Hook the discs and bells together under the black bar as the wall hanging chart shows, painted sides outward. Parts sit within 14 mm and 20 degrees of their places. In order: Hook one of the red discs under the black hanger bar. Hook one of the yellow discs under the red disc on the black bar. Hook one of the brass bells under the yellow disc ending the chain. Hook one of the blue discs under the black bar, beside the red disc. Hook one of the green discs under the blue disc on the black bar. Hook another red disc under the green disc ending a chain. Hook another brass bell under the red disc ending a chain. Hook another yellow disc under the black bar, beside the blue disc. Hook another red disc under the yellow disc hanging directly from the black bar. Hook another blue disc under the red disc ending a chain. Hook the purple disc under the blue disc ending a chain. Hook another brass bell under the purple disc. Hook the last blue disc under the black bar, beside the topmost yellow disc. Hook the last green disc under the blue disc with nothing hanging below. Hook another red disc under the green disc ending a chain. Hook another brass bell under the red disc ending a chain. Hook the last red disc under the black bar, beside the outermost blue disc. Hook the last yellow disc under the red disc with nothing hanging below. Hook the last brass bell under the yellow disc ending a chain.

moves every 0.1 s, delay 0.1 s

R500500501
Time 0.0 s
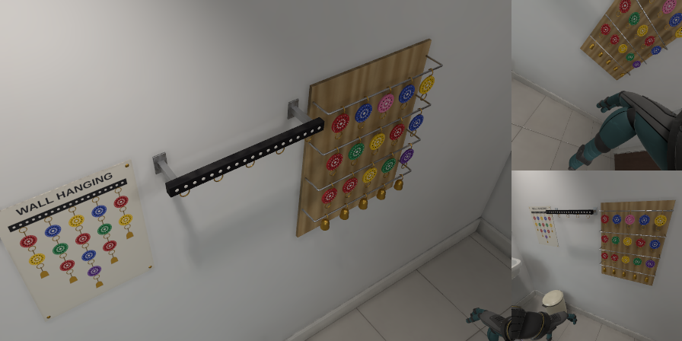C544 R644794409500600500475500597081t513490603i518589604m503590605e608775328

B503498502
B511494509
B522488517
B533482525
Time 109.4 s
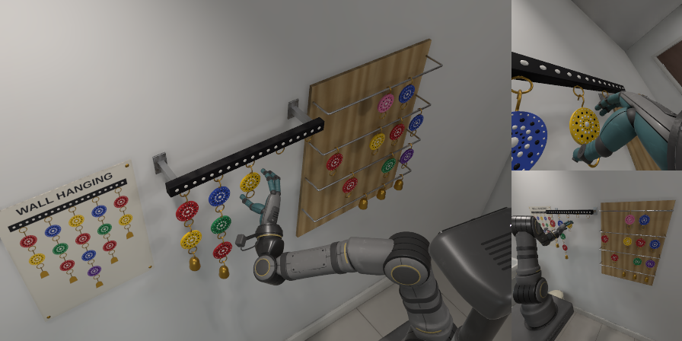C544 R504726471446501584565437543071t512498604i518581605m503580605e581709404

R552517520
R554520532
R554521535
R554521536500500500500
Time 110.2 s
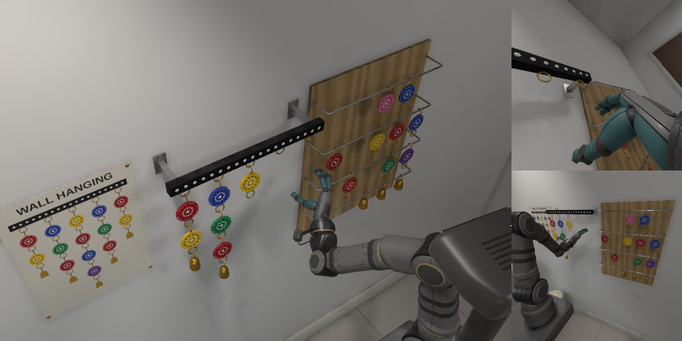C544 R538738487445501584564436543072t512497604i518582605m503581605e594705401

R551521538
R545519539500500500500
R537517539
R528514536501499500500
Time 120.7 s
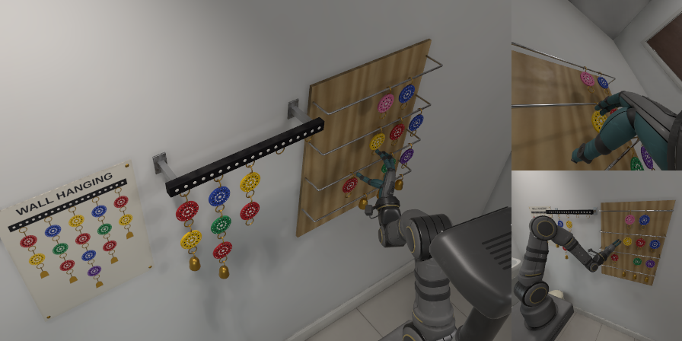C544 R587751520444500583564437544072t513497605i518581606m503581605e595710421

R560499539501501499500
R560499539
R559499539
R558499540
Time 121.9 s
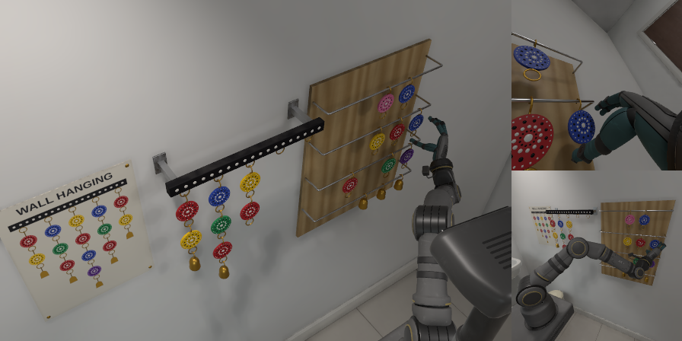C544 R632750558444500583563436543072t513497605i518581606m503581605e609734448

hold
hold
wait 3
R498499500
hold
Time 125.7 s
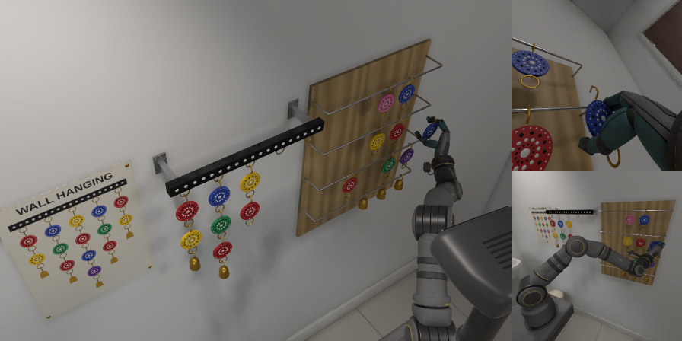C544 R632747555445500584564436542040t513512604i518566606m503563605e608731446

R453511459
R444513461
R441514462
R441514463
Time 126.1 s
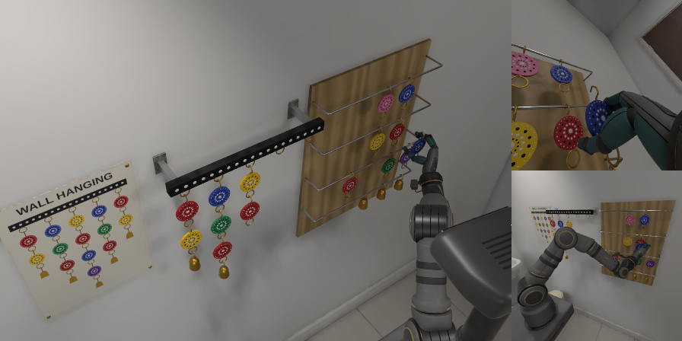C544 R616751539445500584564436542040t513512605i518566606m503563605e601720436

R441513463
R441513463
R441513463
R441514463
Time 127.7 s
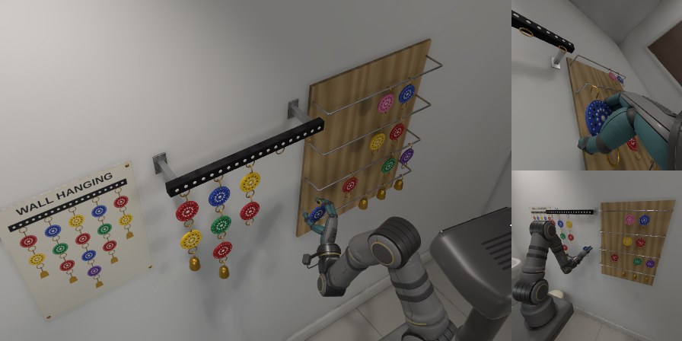C544 R541768489445500583564436542040t513512605i518566606m503563605e577716420

R443513464
R443513465
R445512469
R449511474e470519488
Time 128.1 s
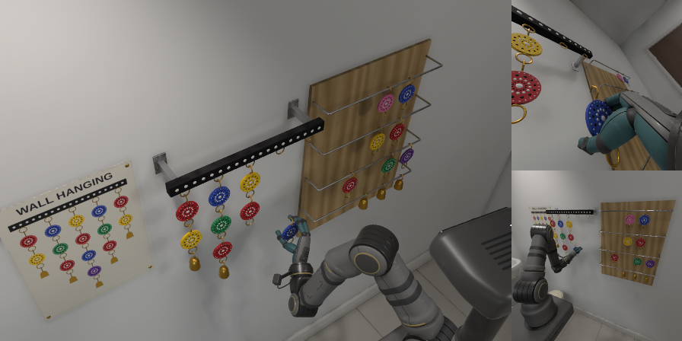C544 R520773476445500584564436542040t513512605i518566606m503563605e565723419

R456509480e472517483
R463507485e476514481
R473504491
R481503495
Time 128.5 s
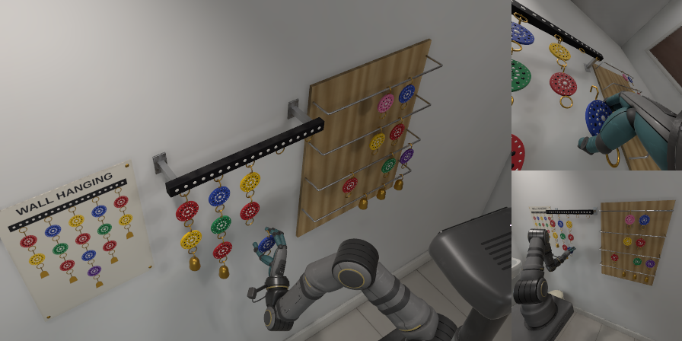C544 R507776470445500583564436542040t513512605i518566606m503563605e558727415

R490501498
hold
hold
hold
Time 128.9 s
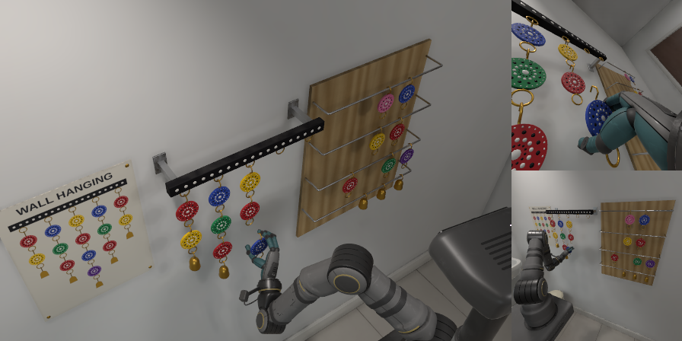C544 R504776469445500583564436542040t513512605i518566606m503563605e555729413

hold
hold
hold
R502500501
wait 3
R501499501
hold
hold
R497499506499501500500
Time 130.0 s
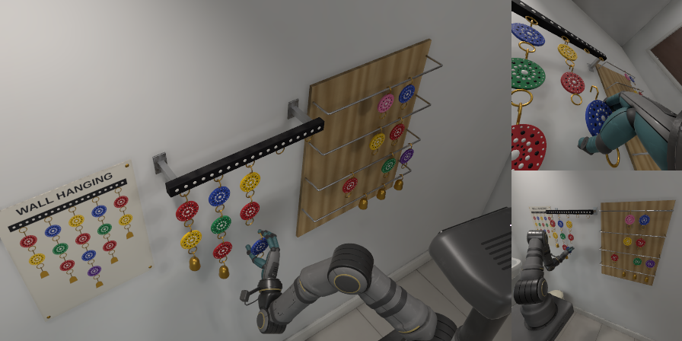C544 R504776469445500583564436542040t513512605i518566606m503563605e556729413

R493498511498502500500
R489498517498502500500
R487498521498502500500
R487498521
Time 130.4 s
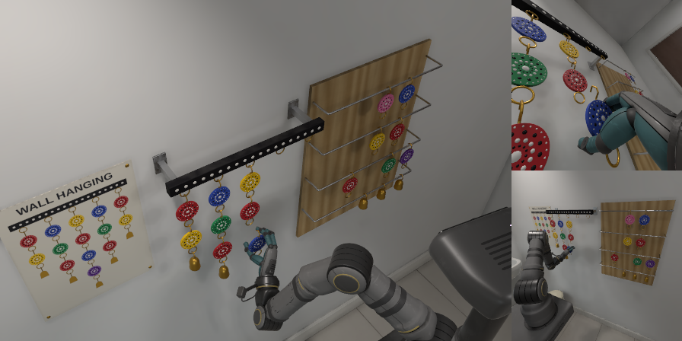C544 R501776472446501584565437542040t513512605i518566606m503563605e555731414

R489499519499501500500
R492502514
R495505510499500500500
R497507506
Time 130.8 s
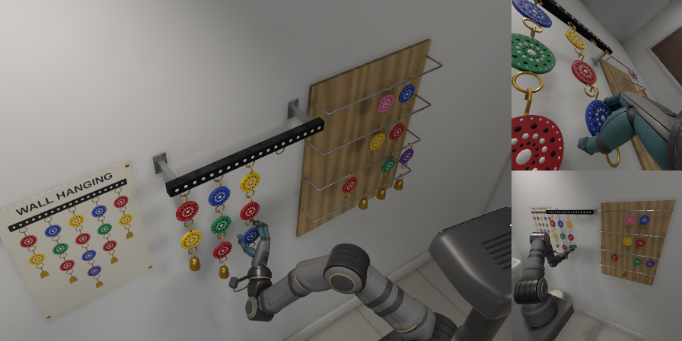C544 R497776478447502585565437542040t513512605i518566606m503563605e554733416

R500508502
hold
R501502500
hold
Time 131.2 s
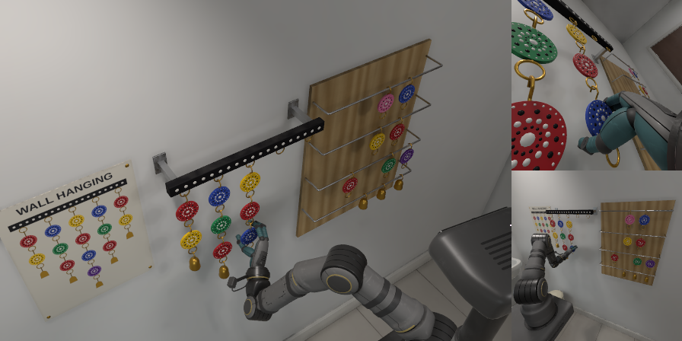C544 R497779479447503585565437542040t513512605i518566606m503563605e553735416

hold
R501501501t500501500
Rt499500500i500499500
R501501501t500499500i500501500m500501500
Rt500498500i500502500m500502500
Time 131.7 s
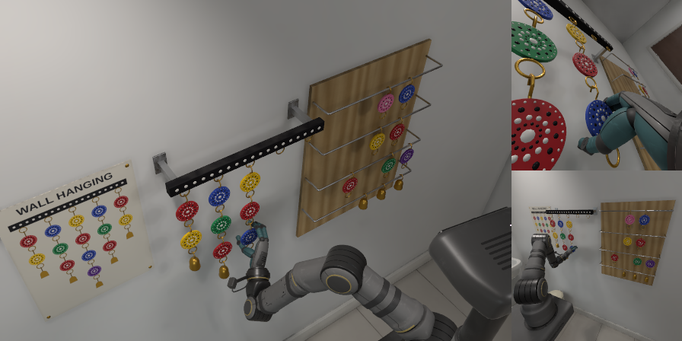C544 R497779479447503585565437543041t513511605i518566606m503563605e553735416

Rt500498500i500503500m500503500
R501500499t500497500i500503500m500504500
R505500494t500491500i500509500m500510500
R510499487t500487500i500513499m500515500
R518498477t500490500
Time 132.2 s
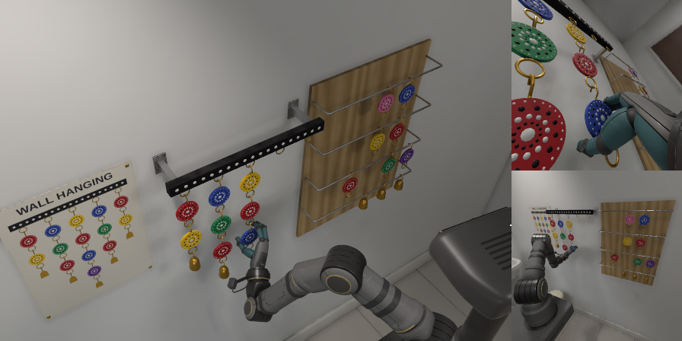C544 R498779478447503585565437543055t513505605i518573606m503571606e553734416

R525498471
R536499479e508483486
R546500493e511482490
R554501513e513484499
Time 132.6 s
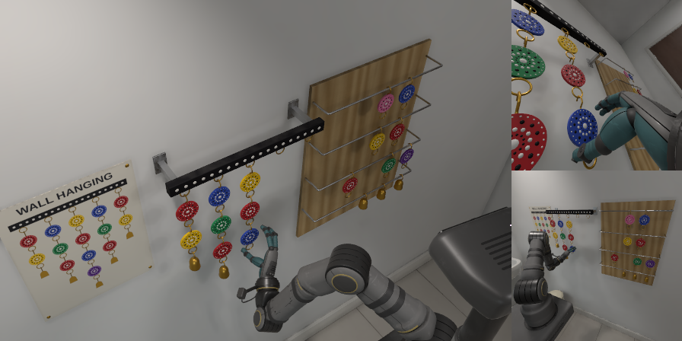C544 R505779470447503585565437543072t513497605i518582605m503581605e555730413

R559502528e516487509
R561502537500501501500
R561503539
R561503539
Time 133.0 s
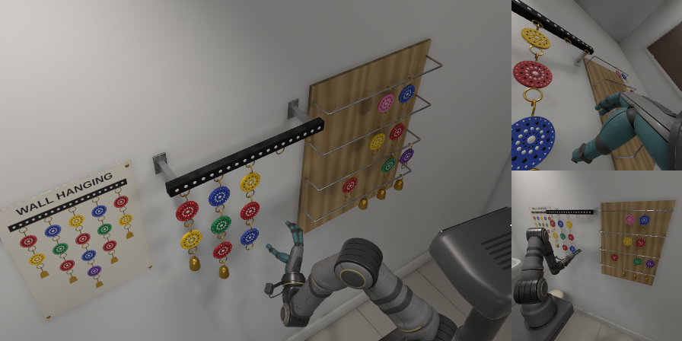C544 R523779477447502585565437543072t513497605i518582605m503581605e560725415

R560503539
R560502540500500500500
R560503540
R561503539
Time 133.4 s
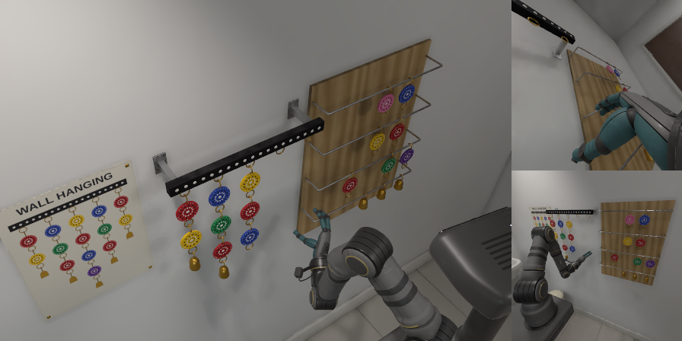C544 R545780492447502585565437543072t513497605i518582605m503581605e566724423

R561503539500500500500
R561502539
R560502539501500500500
R560503539
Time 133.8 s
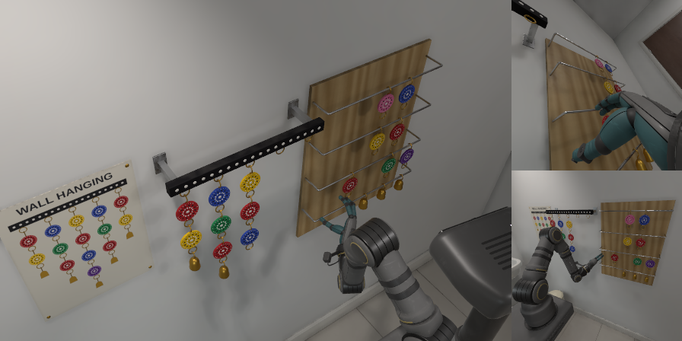C544 R565781505446502584565437543072t513497605i518582605m503581605e572726431

R560503539501499500500
R561503539
R561503539e519520527
R560503538e522520526
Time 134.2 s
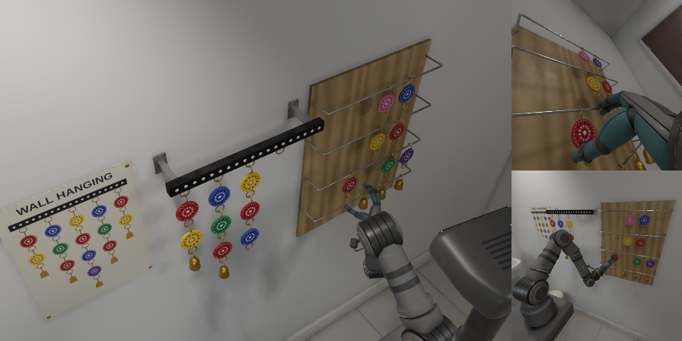C544 R585782519445500584565437542072t513497605i518582605m503581605e578732441

R560502538500500499500e527521526
R560502538
R560502539
R559503540500500500500
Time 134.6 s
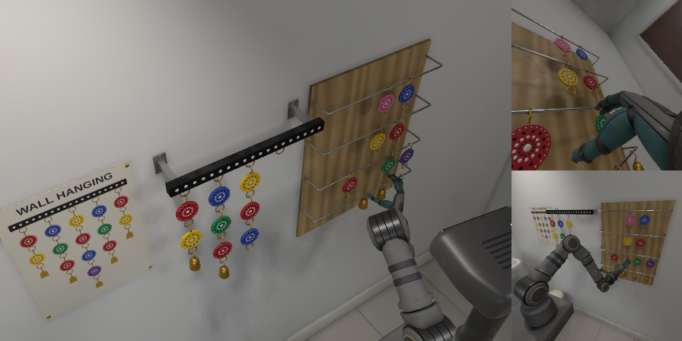C544 R602783530445501584564436543072t513497605i518582605m503581605e584738448

R558503541
R552503541500500500500
R544502541
R533501539500500500500
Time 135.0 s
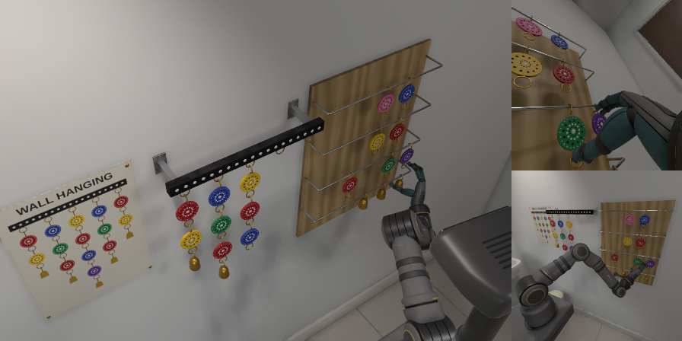C544 R621784544444500583564436543072t513497605i518582605m503581605e596747455

R523501535
R515500527
R509500519
hold
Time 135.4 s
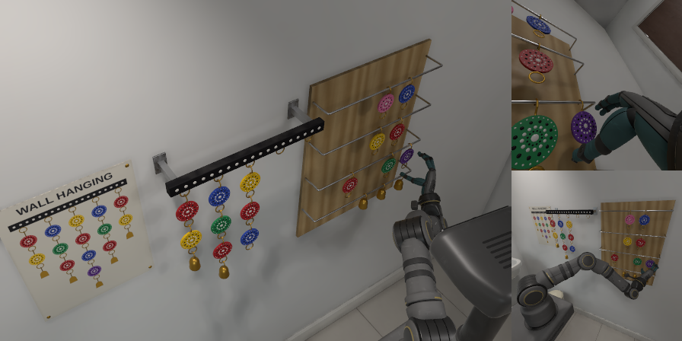C544 R631785556444501583563436543072t513497605i518582605m503581605e605757458

R501499505
hold
hold
hold
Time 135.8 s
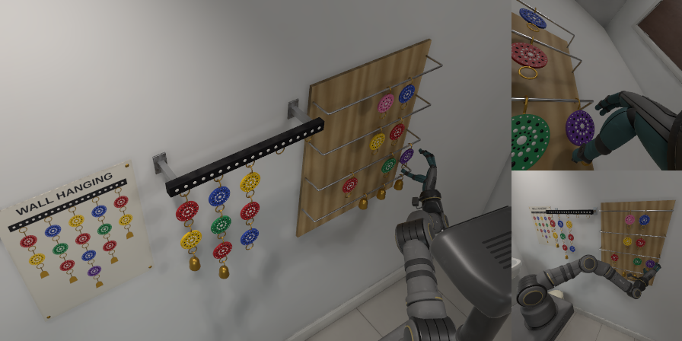C544 R632785559444500583564436543072t513497605i518582605m503581605e606758458

hold
hold
R499500500
R498500500
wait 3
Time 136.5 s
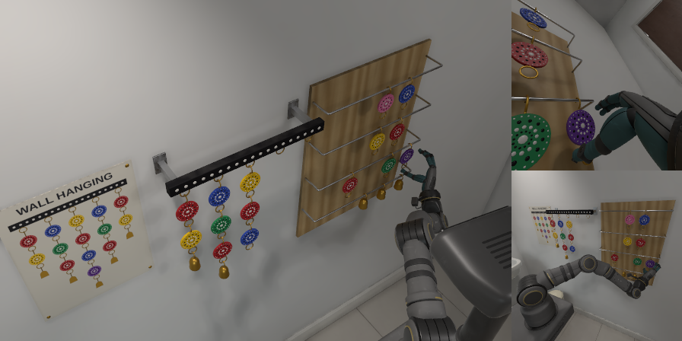C544 R632785559444500583564436543072t513497605i518582605m503581605e606758458

R496498506
R491497514
R486498522
R483499525
R485499522
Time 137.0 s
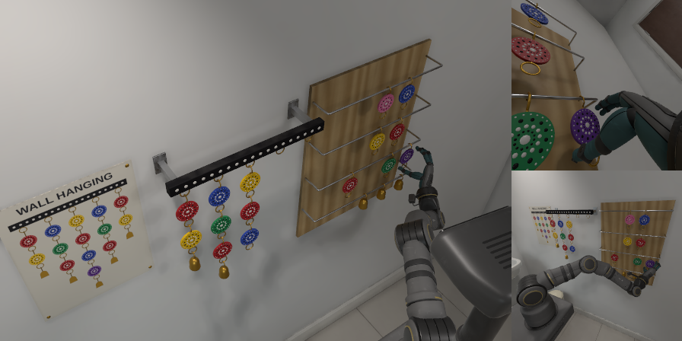C544 R628784564444500583564436543072t513497605i518582605m503581605e606761458

R489499517
R493499510
hold
hold
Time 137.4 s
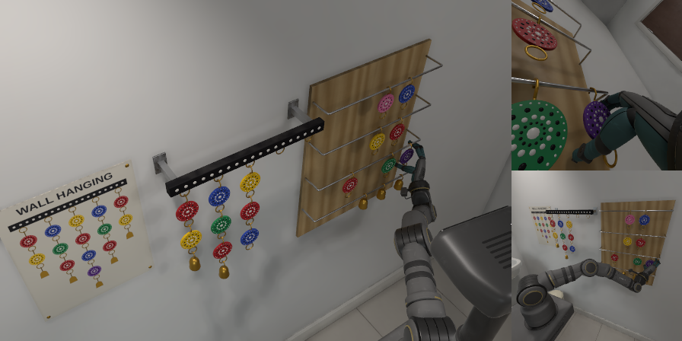C544 R625784569444500583564436543072t513497605i518582605m503581605e607765459

hold
R500500500
hold
Rt500505500i500492501m500495500
R500500501t500511500i500487501m500489500
Rt500511500i500487500m500488500
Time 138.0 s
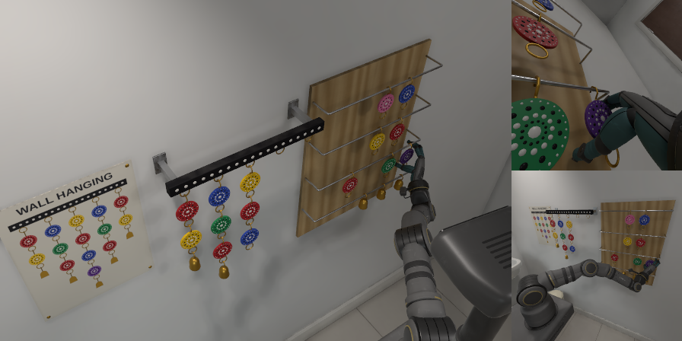C544 R625784569444500583564436543066t513500605i518578605m503579605e607765459

Rt500510500i500489500m500488500
R500498500t500510500i500489500m500488500
R500494499t500510500i500488500m500488500
R502491496t500497500i500501500m500488500
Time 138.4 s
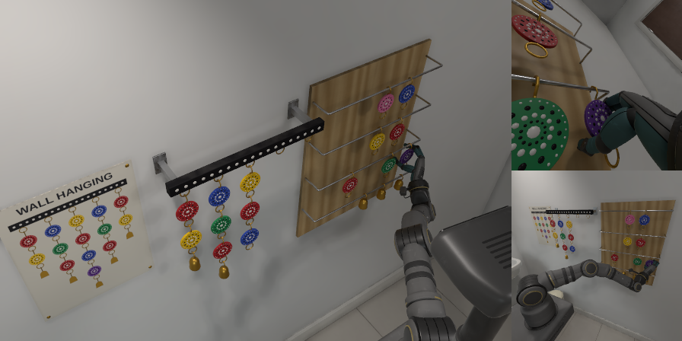C544 R625784569444500583564436543040t513511605i518564606m503563606e607765459

R505491491t501502499i499498499m500502499e493490500
R511494484e494487499
R516497476t501507499i499495499m500504499
R518498467t500505500i500496500
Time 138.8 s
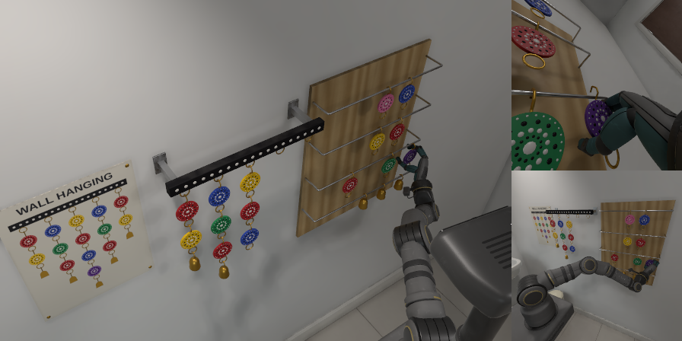C544 R627782566444500583564436543039t513511604i518563605m503562605e605762458

R517500459
R504502455
R483505455
R461507458
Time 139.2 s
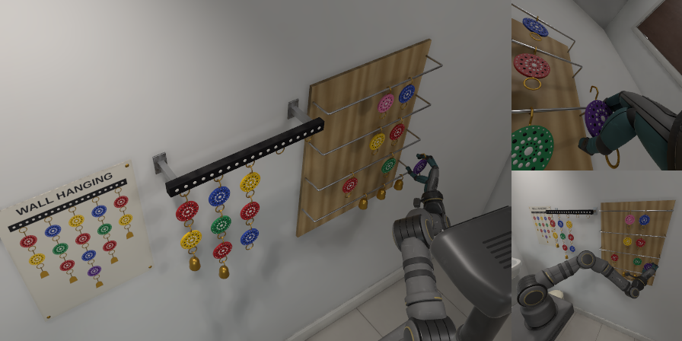C544 R631782553445501583564436543037t513512604i518562605m503561605e603754457

R448508460
R442509461e465481488
R441509462
R441510462
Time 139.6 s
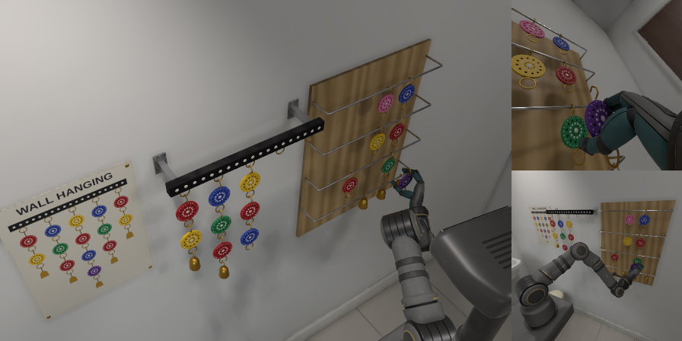C544 R616785539445500583564436543037t513512604i518562605m503561605e594745453

R441509463
R441509462
R441509463
R441510462
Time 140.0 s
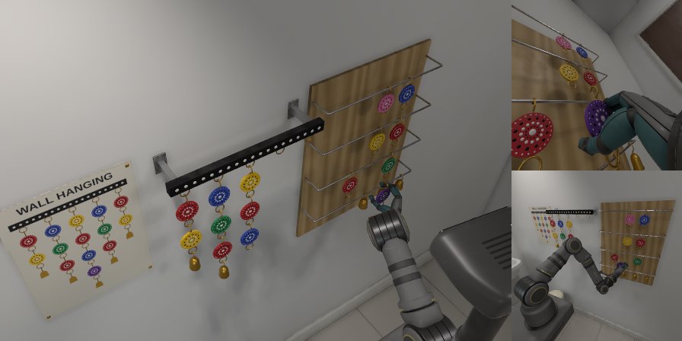C544 R596788526445500583564436543037t513512604i518562605m503561605e584740448

R441510463
R441510462e473497484
R441509463
R441509462
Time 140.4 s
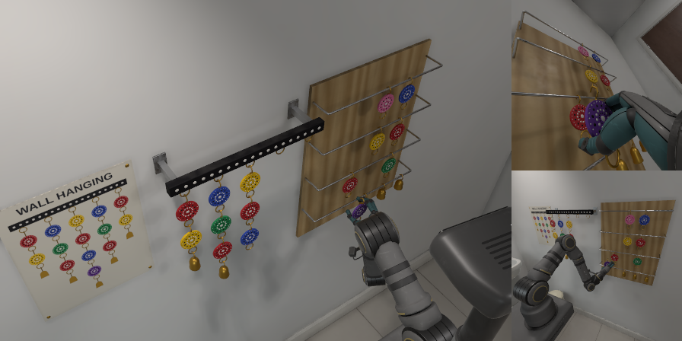C544 R575792512445500583564436543037t513512604i518562605m503561605e573737441

R442509463
R442509462
R442510463e472506479
R442510463e464509471
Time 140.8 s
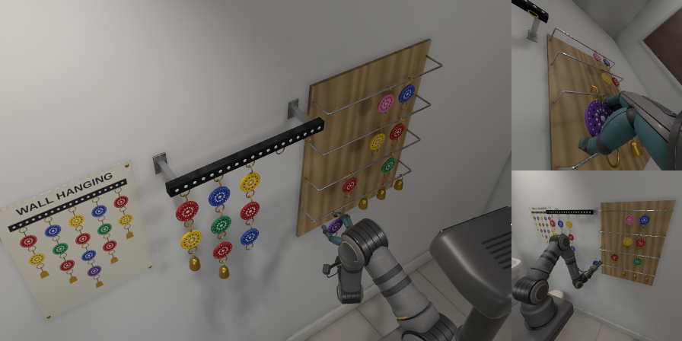C544 R558794500445500583564436543037t513512604i518562605m503561605e567737437

R443509463e459511461
R443509462e458512454
R443509462e461514450
R442509463e468514453
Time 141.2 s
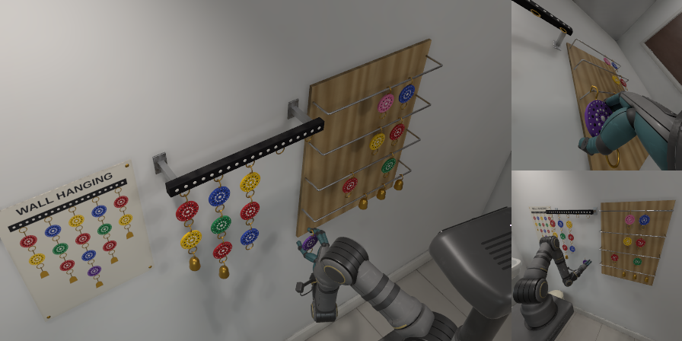C544 R536798486444500583564436543037t513512604i518562605m503561605e552741421

R442509464500500500500e475515458
R444509466e480516462
R447508471
R453506477
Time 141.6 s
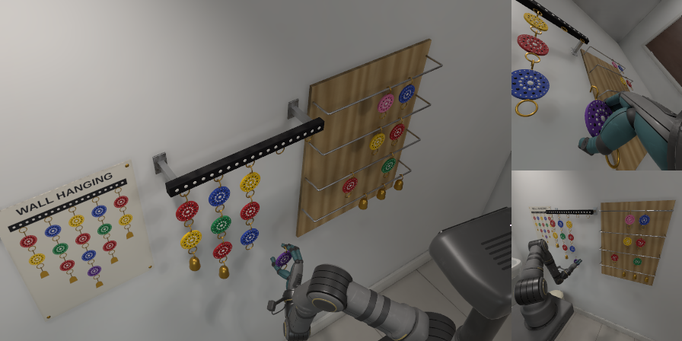C544 R519801475445500583564436542037t513512604i518562605m503561605e545745411

R459505483
R468504489
R477502493
R486501496
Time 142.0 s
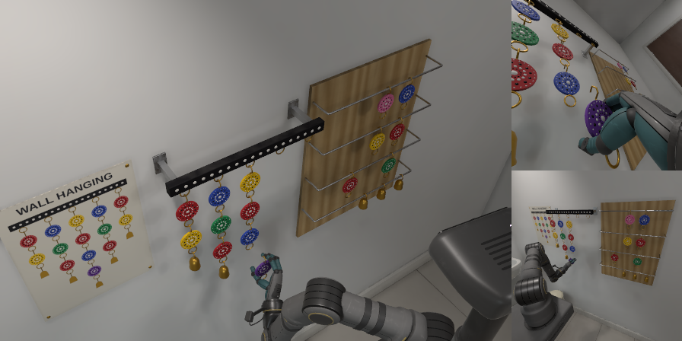C544 R506803469445500583564436542037t513512604i518562605m503561605e542749405

hold
R498500500
hold
hold
hold
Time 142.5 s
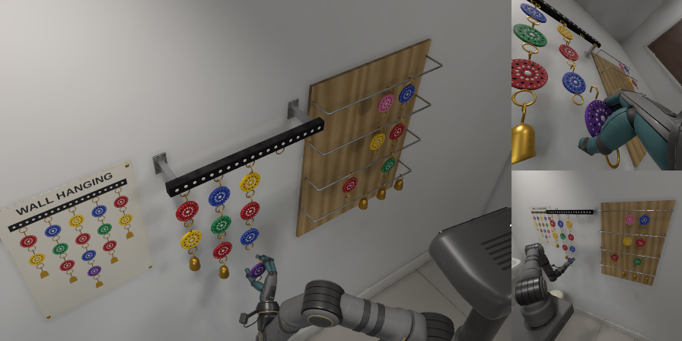C544 R503803468444500583563436543037t513512604i518562605m503561605e542750405

hold
hold
R502500501
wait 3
R501499501
hold
hold
R498499506
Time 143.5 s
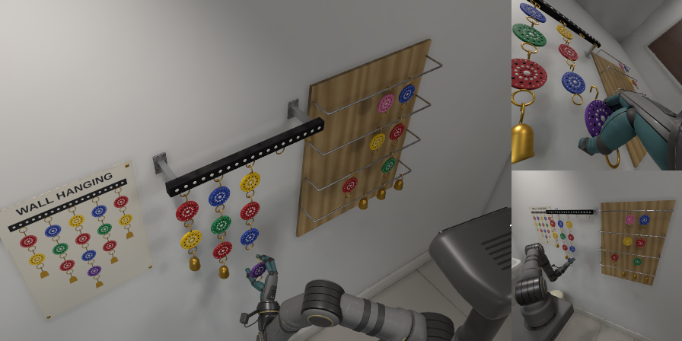C544 R503803469444500583563436543037t513512604i518562605m503561605e542750405

R494498512499501500500
R490497519498502500500
R488497522
R488498522
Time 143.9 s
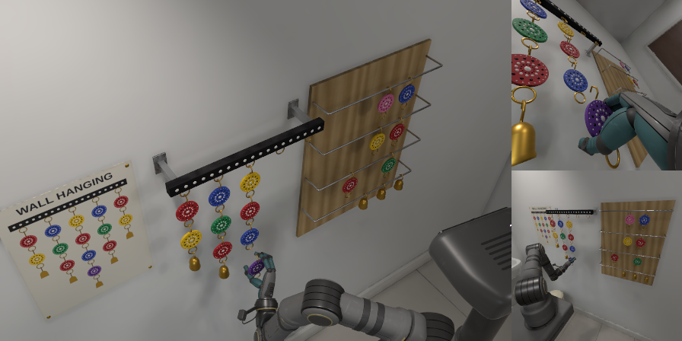C544 R501802472446501584564436542037t513512604i518562605m503561605e542751407

R490499519
R492502514
R495505510
R498507506
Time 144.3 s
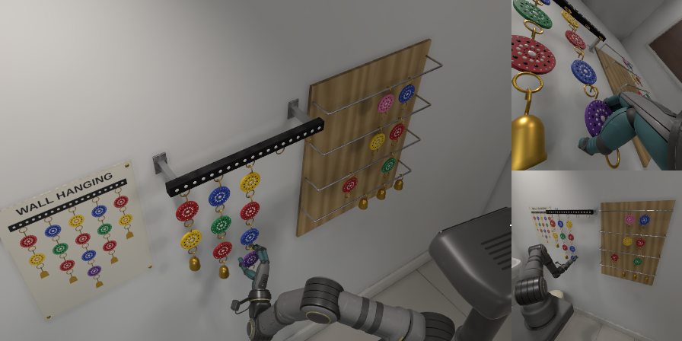C544 R497802478446502584564436542037t513512604i518562605m503561605e542754409

R500508503
hold
hold
hold
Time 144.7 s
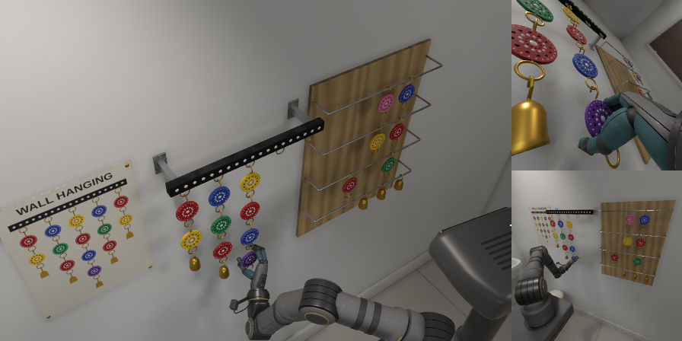C544 R497805479446502584564436543037t513512604i518562605m503561605e541756409

hold
R501501500t500502500i500498500
R501502500t500501500i500499500
Rt500499500i500501500m500501500
Rt500498500i500502500m500502500
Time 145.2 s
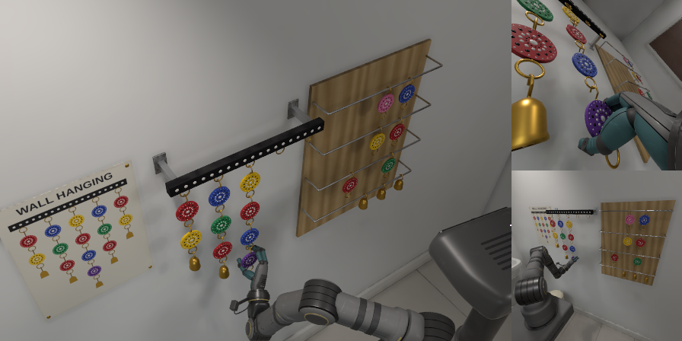C544 R497805479446502584564436543038t513511604i518563605m503561605e541756409

R500500501t500498500i500502500m500503500
R501500500t500497500i500503500m500504500
R505499495t500491500i500511500m500511500
R510499488t500487500i500518499m500516500
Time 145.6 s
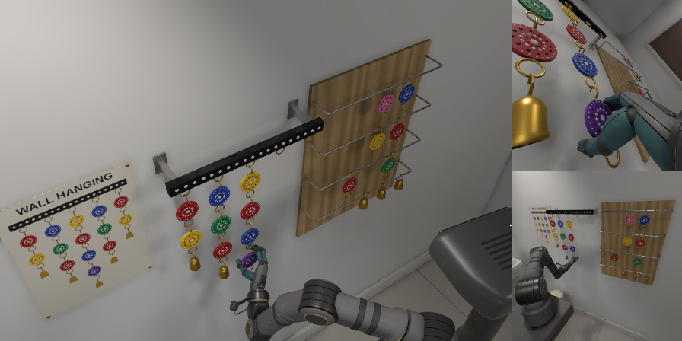C544 R497806479446502584564436543045t512509604i518566605m503565605e541757409

R517498478i500514499m500515500
R523498472t500494500i500507500
R533499477m500504500
R542501489500501501500
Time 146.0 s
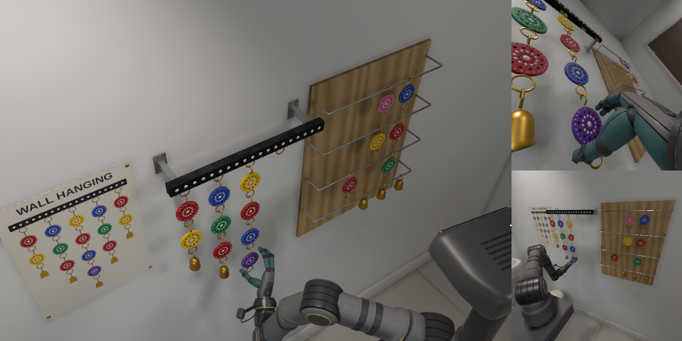C544 R503805472446502584564436543072t512497604i518582605m503581605e542753407

R551504508
R556506524
R558507534498500503500
R558507537497500505500
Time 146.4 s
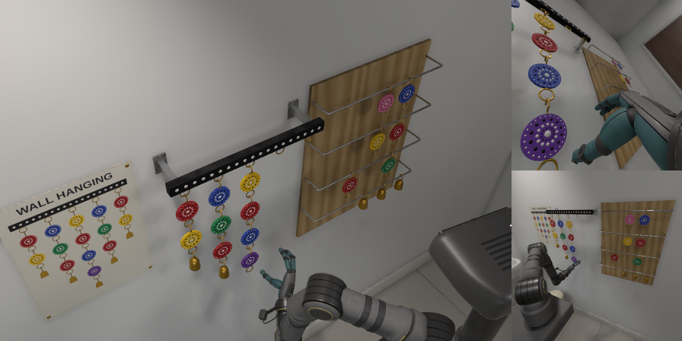C544 R521807476446502584565437543073t512497604i518582605m503581605e544750411

R558507538495500508500
R558507538494501509500
R559507538493501511500
R559508538493500512500e512502526
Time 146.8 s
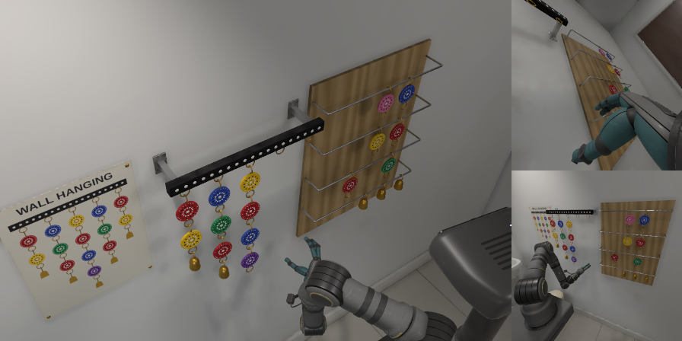C544 R540809489446502584570447547072t512497604i518582605m503581605e547749420

R558508538492500513500
R558508538492500513500
R558507537491500514500
R559507537491500514500
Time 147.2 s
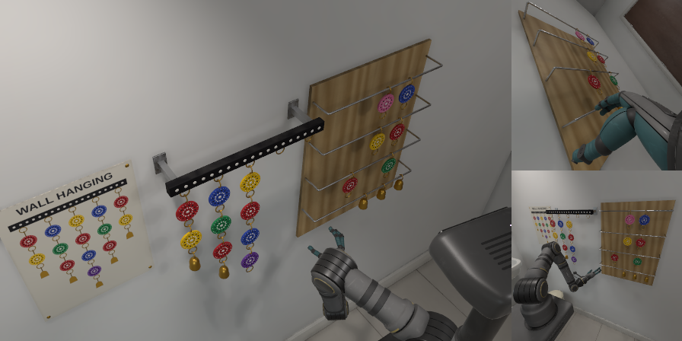C544 R557812500445501583576460551072t512497604i518582605m503581605e550750426

R558507537491500514500
R558508538491500513500
R557508538492500513500
R557508538492500512500e526507526
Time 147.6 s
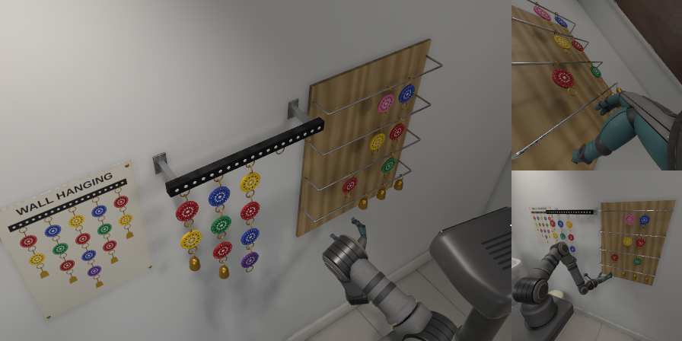C544 R578815515444500583581480555072t512497604i518582605m503581605e560752439

R552507537493500511500
R545505536493500510500
R536505532494500509500
R528503528495500507500
